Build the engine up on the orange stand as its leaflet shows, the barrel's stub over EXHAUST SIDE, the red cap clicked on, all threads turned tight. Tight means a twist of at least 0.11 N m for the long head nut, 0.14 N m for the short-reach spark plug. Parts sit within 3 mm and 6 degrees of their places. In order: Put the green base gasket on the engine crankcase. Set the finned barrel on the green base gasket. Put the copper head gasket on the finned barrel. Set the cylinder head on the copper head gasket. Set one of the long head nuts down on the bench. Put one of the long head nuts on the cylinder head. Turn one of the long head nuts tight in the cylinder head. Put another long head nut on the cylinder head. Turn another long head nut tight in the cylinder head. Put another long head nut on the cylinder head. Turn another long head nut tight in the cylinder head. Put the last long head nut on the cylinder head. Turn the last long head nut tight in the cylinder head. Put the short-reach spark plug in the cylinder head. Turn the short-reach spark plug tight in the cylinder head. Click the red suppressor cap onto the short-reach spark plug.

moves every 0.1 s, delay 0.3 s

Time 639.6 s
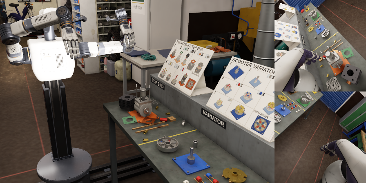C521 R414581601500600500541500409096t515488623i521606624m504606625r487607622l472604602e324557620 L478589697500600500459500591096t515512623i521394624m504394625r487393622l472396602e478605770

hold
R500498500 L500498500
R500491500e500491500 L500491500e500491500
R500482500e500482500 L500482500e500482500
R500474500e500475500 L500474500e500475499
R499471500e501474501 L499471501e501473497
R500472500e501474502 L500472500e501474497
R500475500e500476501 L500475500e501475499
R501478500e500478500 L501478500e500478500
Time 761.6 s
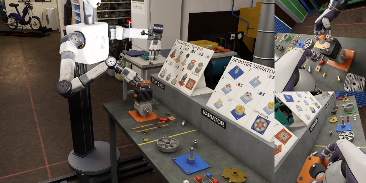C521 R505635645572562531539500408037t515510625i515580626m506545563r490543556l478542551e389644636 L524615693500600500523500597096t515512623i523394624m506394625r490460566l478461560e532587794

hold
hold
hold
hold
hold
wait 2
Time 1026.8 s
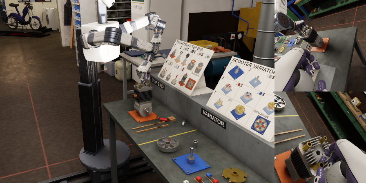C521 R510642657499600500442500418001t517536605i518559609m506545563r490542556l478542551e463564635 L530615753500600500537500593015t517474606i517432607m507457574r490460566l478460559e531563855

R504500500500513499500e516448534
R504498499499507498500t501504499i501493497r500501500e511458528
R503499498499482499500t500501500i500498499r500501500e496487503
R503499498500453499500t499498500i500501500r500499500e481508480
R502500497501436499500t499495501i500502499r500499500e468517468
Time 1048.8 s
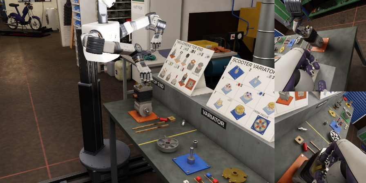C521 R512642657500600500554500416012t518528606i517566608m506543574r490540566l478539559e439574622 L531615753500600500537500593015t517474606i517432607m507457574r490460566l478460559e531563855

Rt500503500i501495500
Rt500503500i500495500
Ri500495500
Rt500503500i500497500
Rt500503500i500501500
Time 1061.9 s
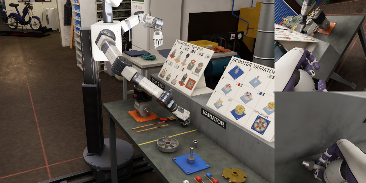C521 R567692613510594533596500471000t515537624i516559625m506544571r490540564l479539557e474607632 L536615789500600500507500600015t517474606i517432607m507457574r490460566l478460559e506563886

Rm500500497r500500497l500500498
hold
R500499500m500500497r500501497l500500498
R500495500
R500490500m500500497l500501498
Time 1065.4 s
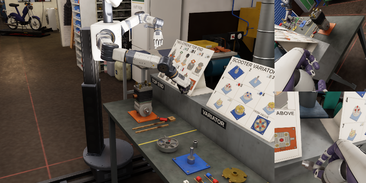C521 R563641610510594532595500469000t516537624i517558625m506545563r490543556l478542550e458584623 L536615787500600500509500600015t517474606i517432607m507457574r490460566l478460559e506563885

B484487435
B487488442
B490490453
B494494471
hold
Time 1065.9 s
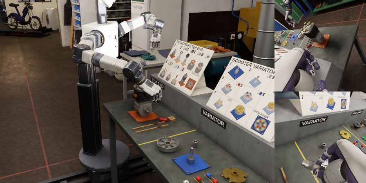C521 R517641581518594529586500449000t515537624i517558625m506545563r490543556l478542550e421584617 L528615759500600500530500595015t517474606i517432607m507457574r490460566l478460559e521563864

hold
hold
Rt504516494
hold
hold
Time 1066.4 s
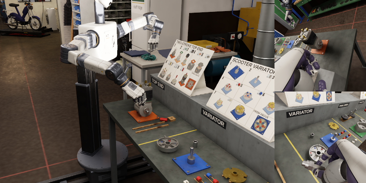C521 R502641574520594528582500443000t516537624i517558625m506545563r490543556l478542550e403584617 L526615751500600500537500593015t517474606i517432607m507457574r490460566l478460559e526563853

hold
hold
hold
hold
Re499505501
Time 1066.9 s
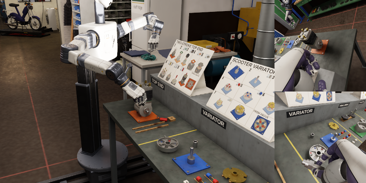C521 R502641574519594528582500443000t517537624i517558625m506545563r490543556l478542550e404584617 L526615751500600500537500593015t517474606i517432607m507457574r490460566l478460559e526563853

Re499511501
Re498514501
Re499514501
Re498514502
Re500513501
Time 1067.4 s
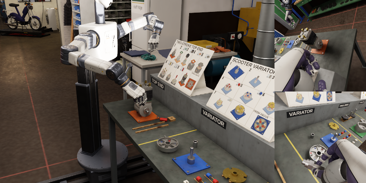C521 R502641574519594528582500443000t517537624i517558625m506545563r490543556l478542550e403586617 L526615751500600500537500593015t517474606i517432607m507457574r490460566l478460559e526563853

Rt501516494e501514501
Re500514502
Re501515502
Re502515502
Re502517503
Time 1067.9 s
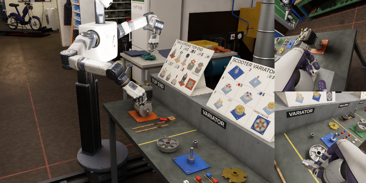C521 R502641574519594528582500443000t517537624i517558625m506545563r490543556l478542550e403592617 L526615751500600500537500593015t517474606i517432607m507457574r490460566l478460559e526563853

Re503517503
Re503518504
Re505519504
Re506520505
Re508522506
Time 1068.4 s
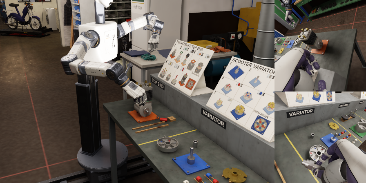C521 R502641574519594528582500443000t516537624i517558625m506545563r490543556l478542550e404600619 L526615751500600500537500593015t517474606i517432607m507457574r490460566l478460559e526563853

Re510523507
Re512523507
Re513522508
Re515522509
R501498503499498501500e517520509
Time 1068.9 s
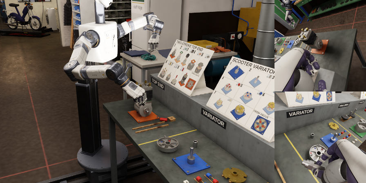C521 R502641574520594528582500443000t516537624i517558625m506545563r490543556l478542550e407610621 L526615751500600500537500593015t517474606i517432607m507457574r490460566l478460559e526563853

R501493510494493503500e512514506
R503487519489486505500
R503481529484479507500
R503477535481475507500
R503476538478474506500
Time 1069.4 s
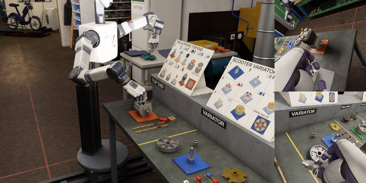C521 R502640576516596525585499448000t516537624i517558625m506545563r490543556l478542550e413620625 L526615751500600500537500593015t517474606i517432607m507457574r490460566l478460559e526563853

R503476539477474504500
R502478538478474502500
R502480539478473500500
R501483540478473498500
R501486541478474496500
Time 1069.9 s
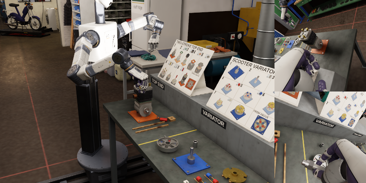C521 R503629591502600494599497487000t516537624i517558625m506545563r490543556l478542550e411617624 L526615751500600500537500593015t517474606i517432607m507457574r490460566l478460559e526563853

R500490541479474494500
R499494542480474492500
R499499542481474490500
R499501543482474488500
R499502542483474486500e471509511
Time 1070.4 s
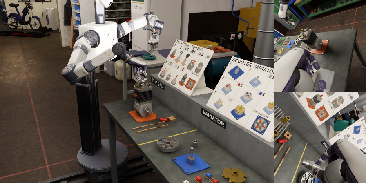C521 R504622610518590461595495532000t516537624i517558625m506545563r490543556l478542550e403616624 L526615751500600500537500593015t517474606i517432607m507457574r490460566l478460559e526563853

R498503542484474485500
R498505540485475483500
R499509539486475482500
R499514535488475481500e476523522
R499518530491476481500e481526524
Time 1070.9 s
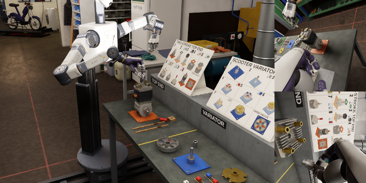C521 R505622630555569452571493570000t516537624i517558625m506545563r490543556l478542550e389619628 L526615751500600500537500593015t517474606i517432607m507457574r490460566l478460559e526563853

R499519522493480484500
R500516514495486488500
R501510507
R501504503499497497500
hold
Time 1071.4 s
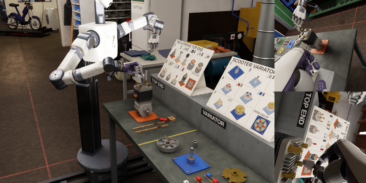C521 R506628645586541470537490592000t516537624i517558625m506545563r490543556l478542550e379629638 L526615751500600500537500593015t517474606i517432607m507457574r490460566l478460559e526563853

hold
R498506500497500500500
R498511501495500500500
R498512501495500500500
R499509501
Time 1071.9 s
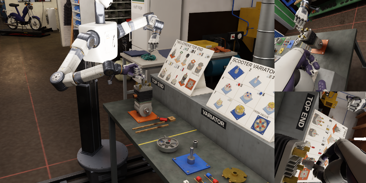C521 R506629646589536473533490594000t516537624i517558625m506545563r490543556l478542550e379633641 L526615751500600500537500593015t517474606i517432607m507457574r490460566l478460559e526563853

R499508500
R500507500
hold
Rt501512496i501487495
Rt500504499i500495499
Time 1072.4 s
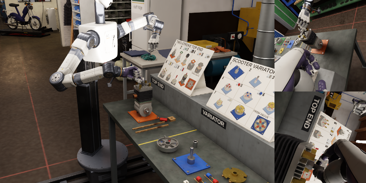C521 R505634647589535471533495594000t516537624i517558625m506545563r490543556l478542550e377634643 L526615751500600500537500593015t517474606i517432607m507457574r490460566l478460559e526563853

Rt500499500i500501500
Rt500497500i500503500
Rt500495500i500505500
Rt499493500i499507500m500499505r500500503l500498504
Ri499504500m500499504r500499504l500499503
Rt499497500m500499508r500498507l501498506
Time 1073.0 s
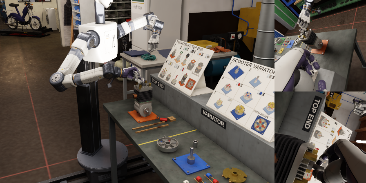C521 R505635647589535471533495594004t516534624i516561626m507545563r490543556l478542550e377635644 L526615751500600500537500593015t517474606i517432607m507457574r490460566l478460559e526563853

Rm500500505r500499504l501499503
Rr500500504l500500502
Rm500500502r500500502l500500502
Rm500500502r500500502
Rm500500502r500500502
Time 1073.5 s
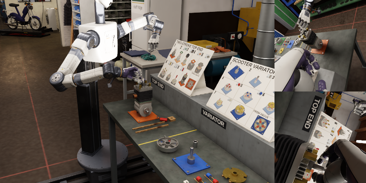C521 R505635647589535471533495594011t515528625i515566626m507544571r490541562l479539556e377635644 L526615751500600500537500593015t517474606i517432607m507457574r490460566l478460559e526563853

Rm500500502r500500502l500500502
R501499499501497506500
R502496499504490517500r500499501l501500501
R503494497506485526500
R503494495506481530500e545470463
R503495495504479529500e554481473
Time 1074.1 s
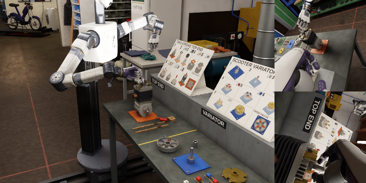C521 R505635647588539473531496595011t515528625i515566626m507543573r490541566l478539559e378634643 L526615751500600500537500593015t517474606i517432607m507457574r490460566l478460559e526563853

R503495497501477527500
R504496498499476526500
R505496499497473526500
R506496499495471526500
R506497500492469524500e570476498
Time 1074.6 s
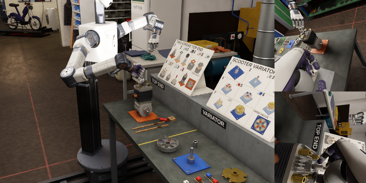C521 R506634646565576503499497600011t515528625i515566626m507543574r490540566l479539559e399622627 L526615751500600500537500593015t517474606i517432607m507457574r490460566l478460559e526563853

R506498501490469521500e560466498
R504498501490471517500e548464499
R503499502491474513500e538463500
R502500502491475511500e531454499
R503500502490473509500e528444500
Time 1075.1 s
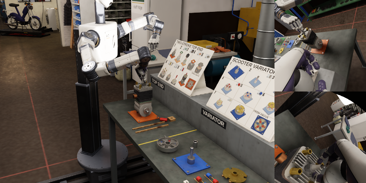C521 R507633646525596515452498588011t515528625i515566626m507543574r490540566l479539559e432612624 L526615751500600500537500593015t517474606i517432607m507457574r490460566l478460559e526563853

R502501502490471508500t500505500i500495500e528442504
R502501502490469506500e527449508
R501502501491468505500t500505500i500494500e524458512
R500501500495476503500t500505500i501494500
R499501500498489501500t500505500i500499500e506487504
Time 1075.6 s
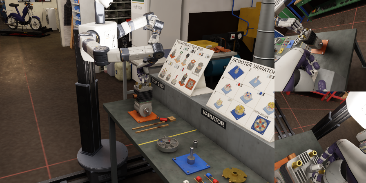C521 R507633647504600506418500558008t515530625i515564626m507543574r490540566l479539559e447590625 L526615751500600500537500593015t517474606i517432607m507457574r490460566l478460559e526563853

Rt500505500
Rt500502499i500498499
Rt501506498i502490498r500500499
R500501500500511500500t502511496i503485495m500500497r500500497l500500497e496497498
R500501500500535500500t502515495i503482494e487494493
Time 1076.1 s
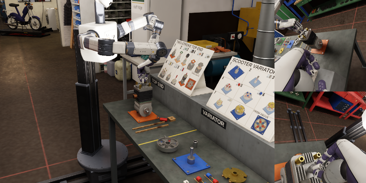C521 R507633647500600500406500535001t515536625i515561626m507543574r490540566l479539559e454578628 L526615751500600500537500593015t517474606i517432607m507457574r490460566l478460559e526563853

R500501499500556500500t502516494i503482493m500500497r500500497
R500500499500566500500t502517494m500500497r500500497l501500498
R500500499501567500500t503517494m500500497r500500497l501501498
R500500499501568499500m500500497r500500497l501501498e444503481
R499500500500568499500t506516494m500500497r500500497l500500498
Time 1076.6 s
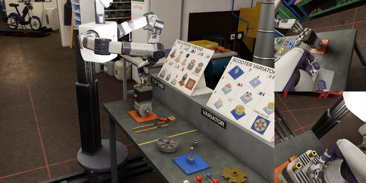C521 R507634647500600499434501575000t514537624i517558626m507544571r490540563l479540556e449576625 L526615751500600500537500593015t517474606i517432607m507457574r490460566l478460559e526563853

R499500500500568499500
R500500500501565499500t508516494m500500497r500501497l500500498e442498492
R500500501501559499500
R499500501500553499500
R499500502500548499500t509517494m500501498r499501499l500501499
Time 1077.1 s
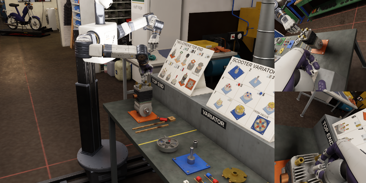C521 R507634647499600499538501592000t512537624i518557626m507544566r490540559l479540553e424578617 L526615751500600500537500593015t517474606i517432607m507457574r490460566l478460559e526564853

R500500502500545499500
R500500502500543499500e487493501
R500500503500542499500t510517494r500502499l500501499
R500499503500543499500e505492501
R501500503500543500500t511518494
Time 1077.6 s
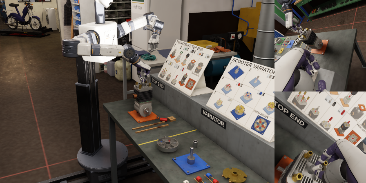C521 R507634646499600500594501533000t512537624i518556625m507545563r490541557l478541552e407576617 L526615751500600500537500593015t517474606i517432607m507457574r490460566l478460559e526563853

R501500503499546500500
R501500503499551500500t512518494i500485494e536489501
R502500503499557500500
R502500503499562500500
R503500503499566500500e568491513
